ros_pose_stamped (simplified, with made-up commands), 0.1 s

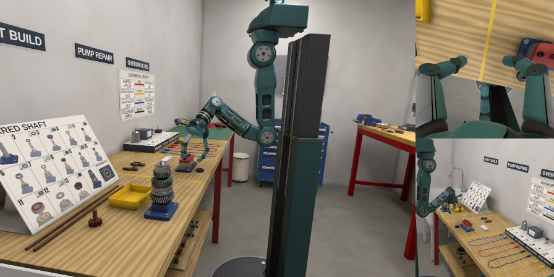R 371 52 109, 28 5 -96, -54 -82 -20, 74, tips 0 -45 152, 39 23 153, -39 23 152. Base. Camera 380 1067 381, -8 -98 -19, -100 8 4
pose: {position: {x: 0.3709, y: 0.0521, z: 0.1094}, orientation: {x: -0.944, y: 0.296, z: -0.128, w: 0.068}}
gripper: {position: 0.0737}
thumb: {thumb_x: 0.0000, thumb_y: -0.0450, thumb_z: 0.1524}
index: {index_x: 0.0392, index_y: 0.0226, index_z: 0.1526}
middle: {middle_x: -0.0392, middle_y: 0.0226, middle_z: 0.1525}
base: {forward: 0.0000, left: 0.0000, turn_left: 0.000}

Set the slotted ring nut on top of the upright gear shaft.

pose: {position: {x: 0.3705, y: 0.0517, z: 0.1102}, orientation: {x: -0.944, y: 0.295, z: -0.129, w: 0.066}}
gripper: {position: 0.0742}
index: {index_x: 0.0397, index_y: 0.0228, index_z: 0.1525}
middle: {middle_x: -0.0391, middle_y: 0.0231, middle_z: 0.1524}
base: {forward: -0.0436, left: -0.0011, turn_left: 0.057}
